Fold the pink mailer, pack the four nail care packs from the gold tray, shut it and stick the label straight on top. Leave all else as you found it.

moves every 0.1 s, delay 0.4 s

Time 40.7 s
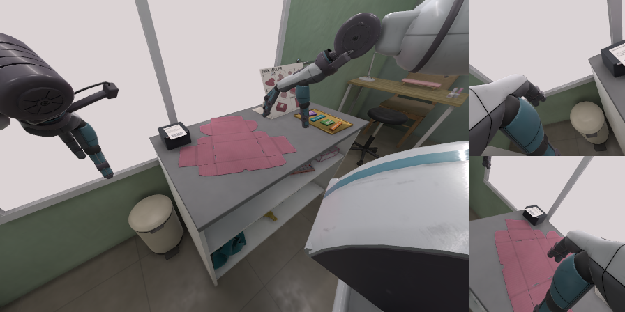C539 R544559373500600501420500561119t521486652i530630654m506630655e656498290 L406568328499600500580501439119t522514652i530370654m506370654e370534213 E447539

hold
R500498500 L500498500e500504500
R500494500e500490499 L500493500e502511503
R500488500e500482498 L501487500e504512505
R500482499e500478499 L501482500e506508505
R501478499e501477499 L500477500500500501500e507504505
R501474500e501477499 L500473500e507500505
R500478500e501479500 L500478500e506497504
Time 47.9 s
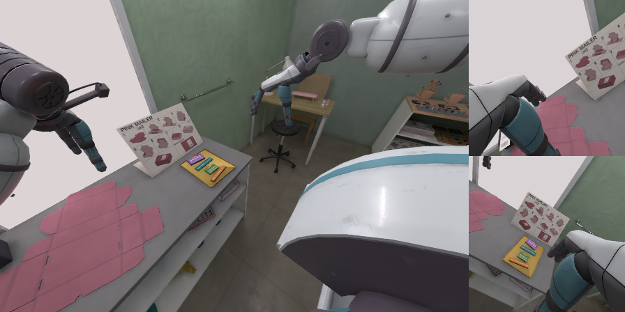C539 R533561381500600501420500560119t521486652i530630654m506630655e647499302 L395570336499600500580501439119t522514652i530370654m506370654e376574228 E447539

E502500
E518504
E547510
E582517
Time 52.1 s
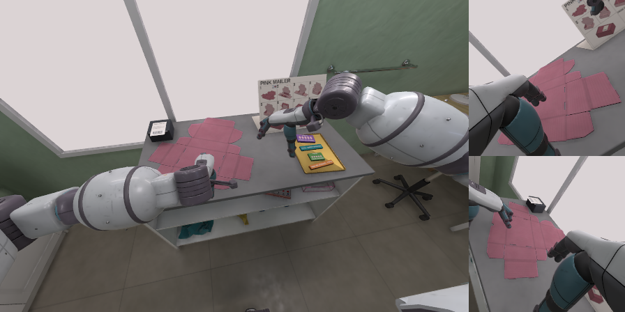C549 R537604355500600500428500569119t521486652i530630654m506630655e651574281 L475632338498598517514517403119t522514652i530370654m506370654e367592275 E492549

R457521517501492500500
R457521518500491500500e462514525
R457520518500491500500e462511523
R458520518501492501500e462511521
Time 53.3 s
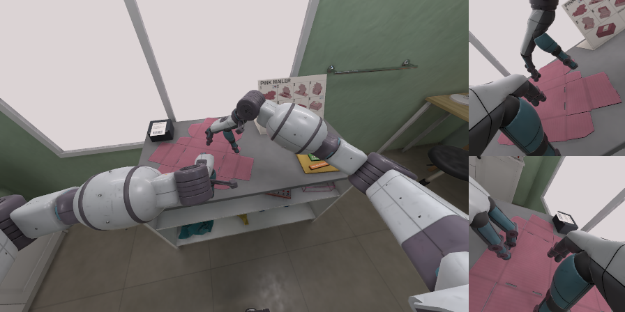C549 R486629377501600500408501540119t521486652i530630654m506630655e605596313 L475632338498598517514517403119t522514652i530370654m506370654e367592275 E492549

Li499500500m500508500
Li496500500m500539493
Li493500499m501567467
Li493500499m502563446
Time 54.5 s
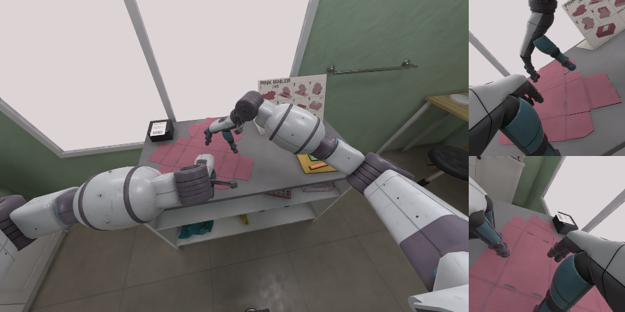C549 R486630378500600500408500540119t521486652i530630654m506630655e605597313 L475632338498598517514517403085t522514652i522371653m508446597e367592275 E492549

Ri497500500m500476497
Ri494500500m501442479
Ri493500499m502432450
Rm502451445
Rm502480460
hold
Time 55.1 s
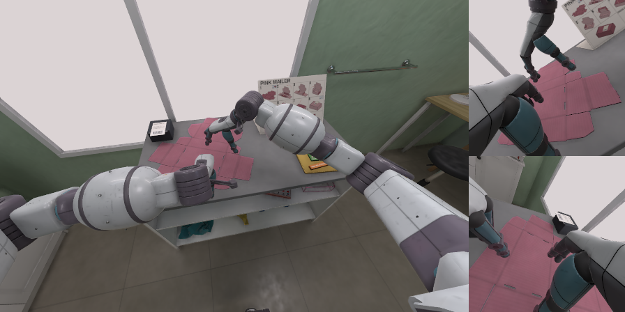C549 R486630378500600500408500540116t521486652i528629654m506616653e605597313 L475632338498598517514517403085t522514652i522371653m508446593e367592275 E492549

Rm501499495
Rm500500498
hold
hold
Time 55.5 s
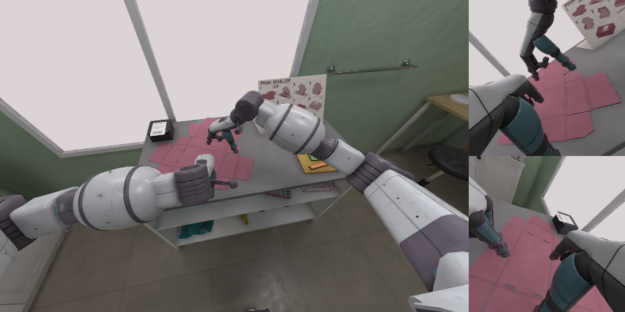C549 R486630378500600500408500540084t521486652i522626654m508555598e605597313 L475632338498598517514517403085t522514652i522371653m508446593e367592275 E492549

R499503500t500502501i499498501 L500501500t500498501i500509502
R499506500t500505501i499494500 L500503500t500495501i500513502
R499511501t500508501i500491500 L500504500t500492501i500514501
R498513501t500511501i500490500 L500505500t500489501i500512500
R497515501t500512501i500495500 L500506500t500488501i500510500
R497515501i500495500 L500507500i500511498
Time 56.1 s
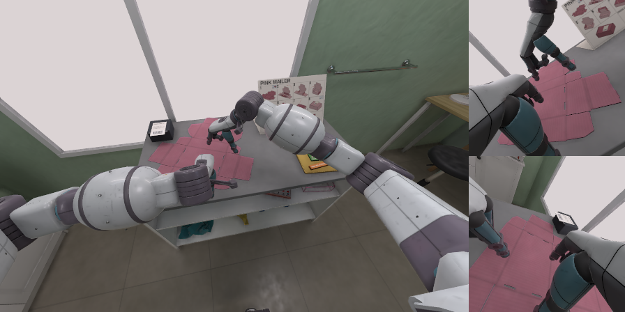C549 R486630378500600500408500540083t521486652i522625654m508554593e604597313 L475632338498598517514517403084t522514652i522372653m508446593e367592275 E492549

R498516501t500505499 L500507500t500495499i500511493
R498516501t500498499i500496500 L500506500t499494499i501511487
R497515501t500508501i501488501m500500497 L500506500t499491500i502509484
R497515501t500501500i500499500m500501500 L500506500t500491498i503509488
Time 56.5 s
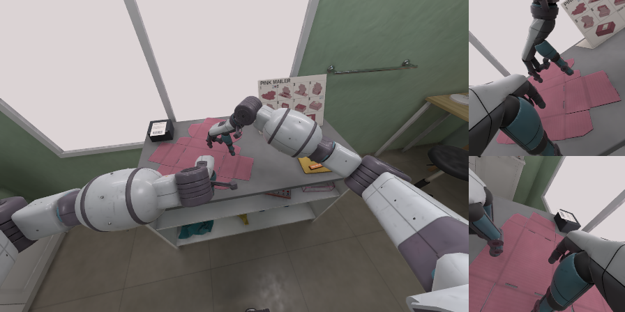C549 R485635378500600500408500540065t522499655i521614655m508554593e603599312 L475634338498598517514517403063t522501655i522390654m508446593e367593275 E492549

R498516502i500499500m500500501 L500506500t501490493i502509494
R499516502t499499499i499506499 L500506500t502489485i501510498
R499515501 L500506500t502489481i500506499
R498514500t500501500 L500506500t502491486i501506499
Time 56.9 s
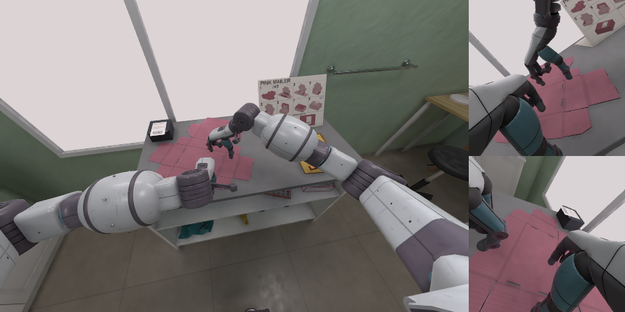C549 R484642378500600500408500540058t522502654i522608655m508554592e602602310 L475637338498599517514517403047t521493653i523405642m508446593e367594274 E492549

R499513500i500501500 L500506500t501491493
R499512500 L500507500t500491498i500503500e500500500
R500511500 L500506500t500492500
R500511500 L500505500t500497500
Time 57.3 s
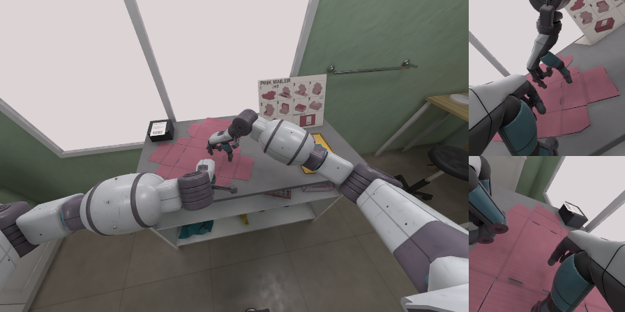C549 R483650379500600500408500540057t521505653i521610654m508554593e600605309 L475640338498599517514517403025t524477637i525416635m508446593e367596273 E492549

R503510500500498500500 L500506500t500498500
R507512501500497500500 L500507501t500498500
R513513502500494500500 L500507502t500500499i500502500
R519513503500492501500t497499499 L500507502t501496498i501505498m500500498
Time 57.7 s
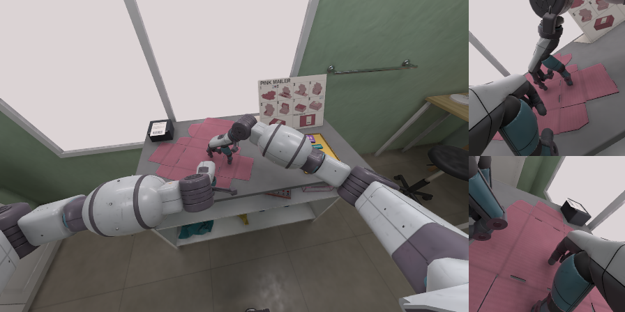C549 R483654379500600500408500540057t522505654i521610654m508554593e600607308 L475642338498598517514517403015t524468633i526419635m508446593e367596272 E492549

R525513504500490501500t495497499 L500507502t500498500i500500501m500500501
R527513505500488501500t493495499i500496501e515494496 L501507502t500497499i500502499m500500499
R527513505500487501500t494494499i501496501 L501507502t500500501i500497501m500500501
R526513505500487501500t494494500i501496501 L500507501i500498500
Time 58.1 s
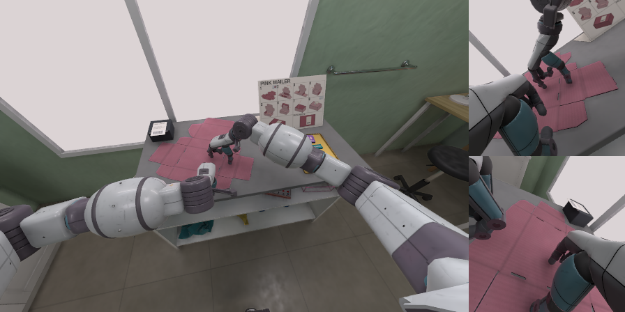C549 R485654380501600500406501535055t525508654i521613654m508554593e601606309 L475645338498598517514517403012t524466633i526420635m508446593e368597272 E492549

R526513505500487500500t494494500i502496501 L499507501
R525513504500487500500 L500506502
R520513503499489500500t495495500i502496501 L500506502
R515513503499492500500 L500506502
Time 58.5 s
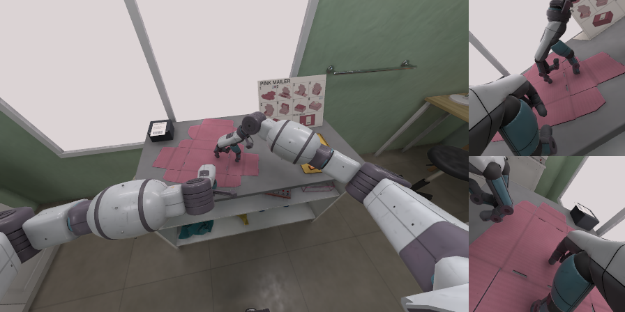C549 R494654382500600500402500520055t523508653i520612654m508554593e605603309 L475648339498598517514517403008t524463632i526422635m508446592e368598272 E492549

R509513502i502496500 L500505502e500499501
Rt499502500i501497500m500500499 L500503502
Rt500509500i501492500m500500497 L500502502
Rt501516500i501485501m500499496
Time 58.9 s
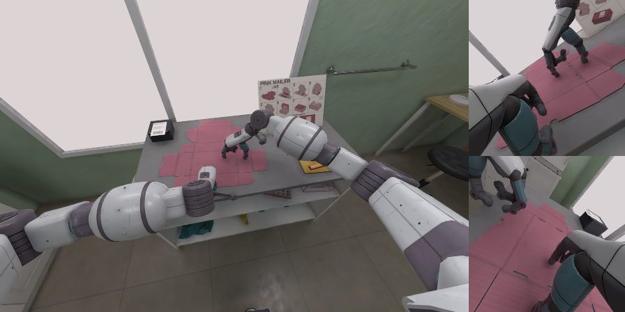C549 R502654383500600500400500503057t521505653i521611655m508554593e608600309 L475651338498598517514517403010t524463633i526420635m508446593e368599271 E492549

R504513500t501513500i501486501m500500496
Rt500508500i501489501m500500496
Rt500504500i501494500m500500496
Rt500502500i501496500m500500496
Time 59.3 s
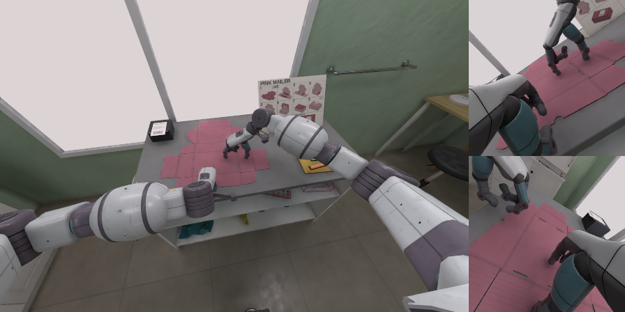C549 R504654384500600500400500501057t521506653i521612654m508554592e608600309 L475652338498598517514518403010t524463633i526420635m508446593e368599271 E492549

Rt500501500i501498500m500500496 L500501503
Rt499500500i501500500m500501498
Rm500500501 L500501503
Rt499499500m500500503
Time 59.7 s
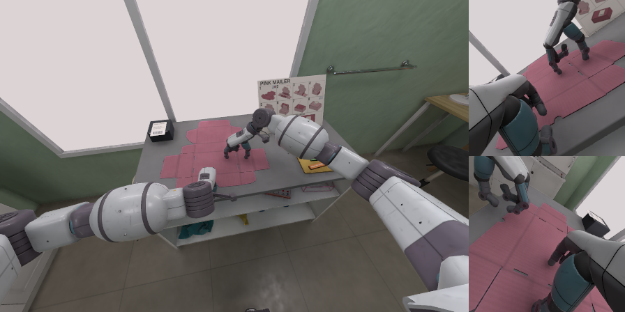C549 R504654384500600500400500500053t522508653i521609655m508554587e608600309 L474652338498598517514517403010t524463633i526420635m508446593e368599271 E492549

Ri500501500m500500504
Rm500500504
Rm500500503 L498503502
Rm500500503 L495506504500501500500
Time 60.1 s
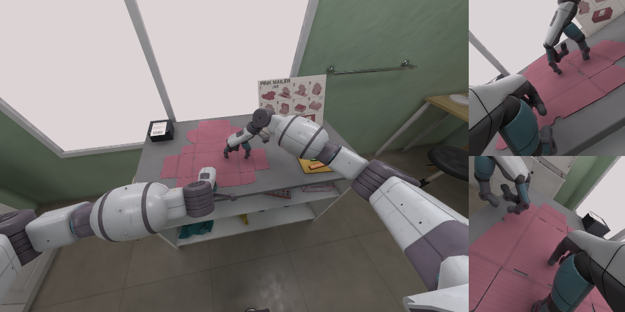C549 R504654384500600500400500500053t522508653i521609654m508555584e608600309 L474652339498598517514517403010t524463633i526420635m508446593e368599271 E492549

L492511505500502500500
L490514506500503500500
Rm500500501 L491515506
Rt500498500 L495512505
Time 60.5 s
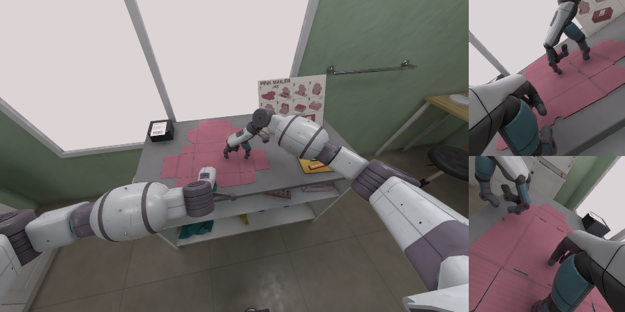C549 R504654384500600500400500500053t522508653i521609654m508554589e608600309 L474652339498598517514518403010t524463633i526420635m508446593e368599270 E492549

L499508503
hold
hold
L499505506t500501502e500497503
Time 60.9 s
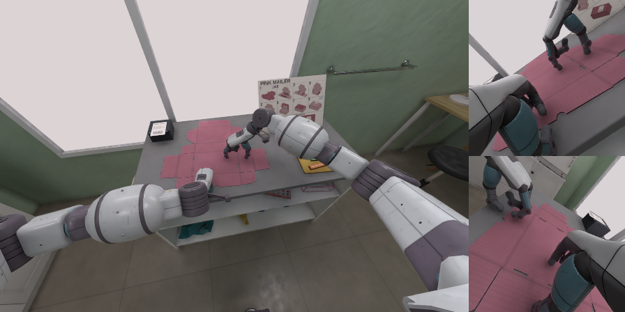C549 R504654384500600500400500500053t522508653i521609654m508554591e608600309 L470657341498598518511518402010t524463633i526420635m508446593e365599267 E492549

L499505509
Rm500500501 L499503511
L498501512501500500500t500501502
L498495512503500500500t500501502
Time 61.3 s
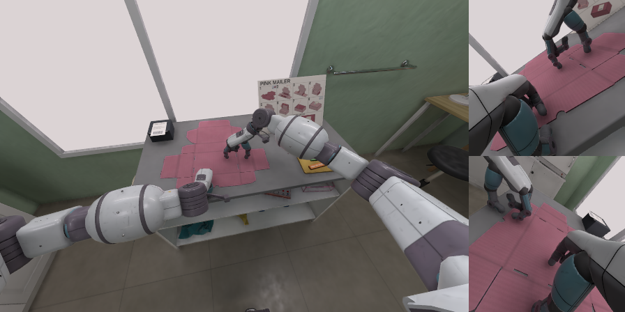C549 R504654384500600500400500500053t522508653i521609654m508554591e608600309 L470658341498598517511517402010t524463632i526420635m508446593e365598268 E492549

L499488511505500501500
L500482510507500501500t500497500
L500480509508500501500e498495502
L500485507507500501500t501497498
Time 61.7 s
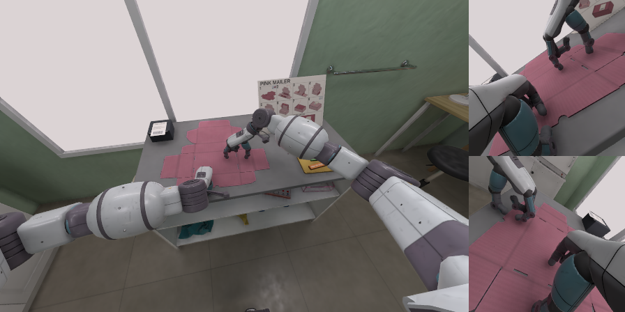C549 R504654384500600500400500500053t522508653i521609654m508554592e608600309 L470658344498598517511518402012t524465633i526420635m508446593e365598269 E492549

L500490506505500500500
L500496504t500500499
hold
hold
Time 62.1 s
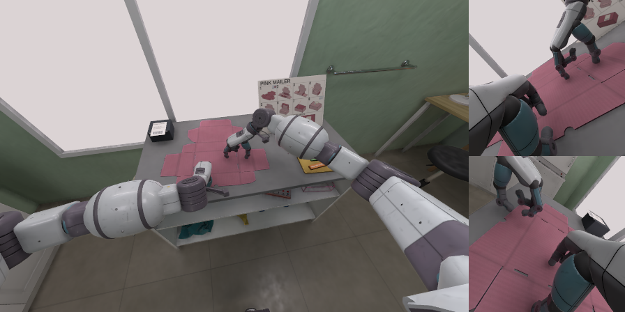C549 R504654384500600500400500500054t522507653i520609654m508554592e608600309 L469650348497596528511528405011t524464635i526420635m508446593e364596269 E492549

L500501501
hold
hold
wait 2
Le501505497
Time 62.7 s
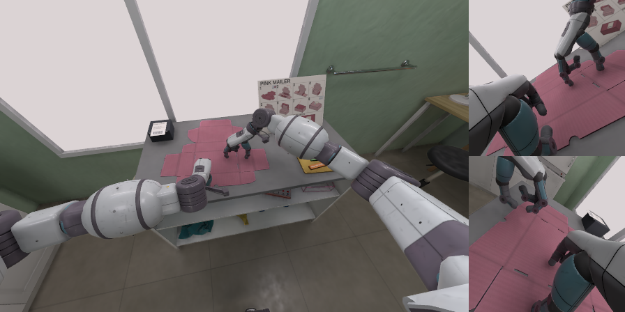C549 R504654384500600500400500501054t522507653i520609654m508554592e608600309 L469648349497595531511531406011t524464634i526420635m508446593e364596269 E492549

L501501501e503514491
Le505521486
Le506523483
Le507524482
Le508524482
Le509523482
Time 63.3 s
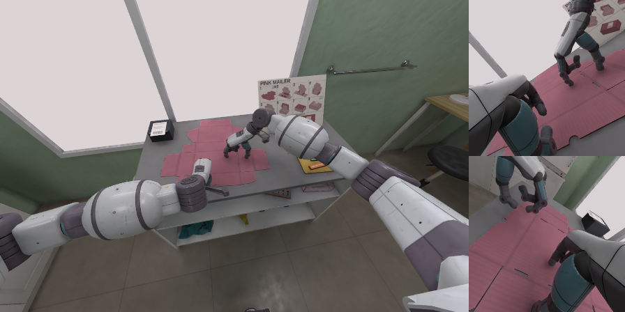C549 R504654384500600500400500501054t522507653i520609654m508554592e608600309 L469648349497595531511531405011t524464634i526420635m508446593e365598267 E492549

Le510523482
Le511523482
Le512523482
L500501502e513522482
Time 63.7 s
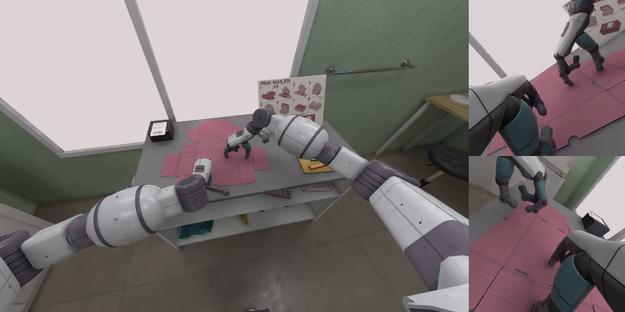C549 R504654384500600500400500501054t522507653i520609654m508554592e608600309 L469648349497595530511530405011t524464634i526420635m508446593e368609260 E492549

Le512519485
hold
hold
hold
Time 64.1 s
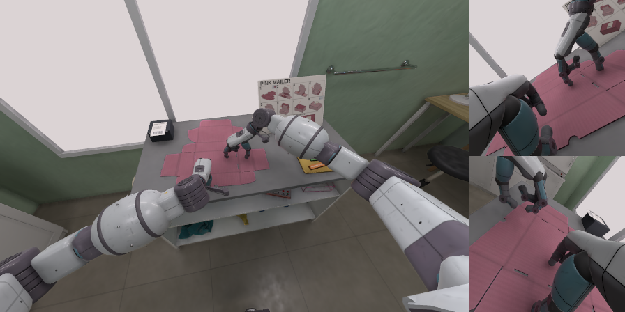C549 R504654384500600500400500501054t522507653i520609654m508554592e608600309 L469648349497595530511530405011t524464634i526420635m508446593e372618252 E492549

hold
L501505497497501500500
R502515499 L501510493493502500500
R502516499 L502517490491502499500
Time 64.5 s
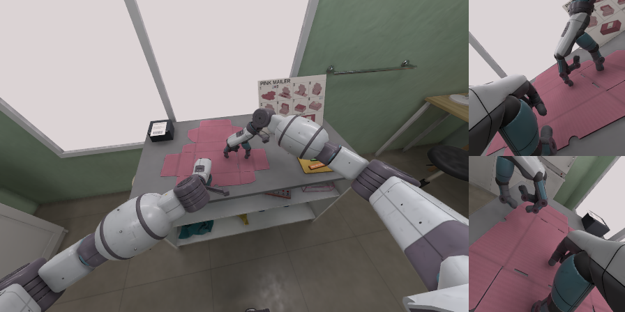C549 R504654384500600500400500501054t522507653i520609654m508554592e608600309 L469648349497595530511531405011t524464634i526420635m508446593e375623248 E492549

R502518499 L502521490491501499500
R502519498 L501521494494501500500
L501518499
L500512505499500500500
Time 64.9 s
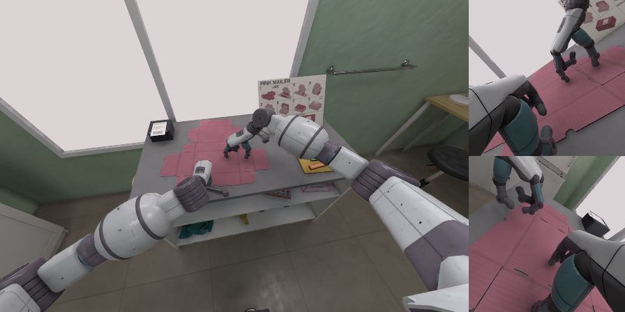C549 R504654384500600501400500501054t522507653i520609654m508554592e608600309 L470650347498597525509525404011t524464634i526420635m508446593e375623248 E492549

R502520499 L500506509
L499505510
L499505509
L499505507
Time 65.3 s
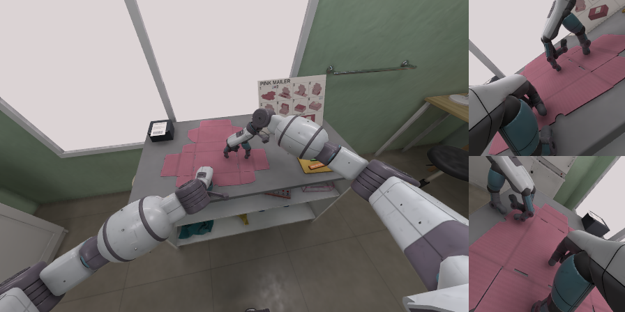C549 R504654384500600501400500501054t522507653i520609654m508554592e608600310 L470658344498598518508518402010t524463633i526420635m508446593e375624247 E492549

hold
hold
L498503506t501498500
L498500507502500500500t501497500
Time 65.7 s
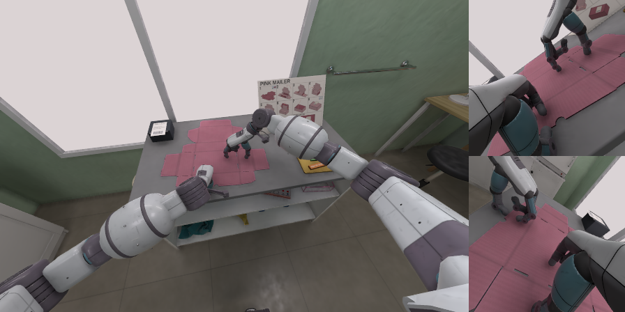C549 R504655385500600501400500501054t522507653i520609654m508554592e608600310 L470658346498598517508517402012t524465633i526420635m508446593e376624248 E492549

R502521499 L498493508504500500500
L498487508505499500500t501495499e496496502
L499485507506499500500t501494498
L500489507505500501500t501492497
L500494506
Lt499500499
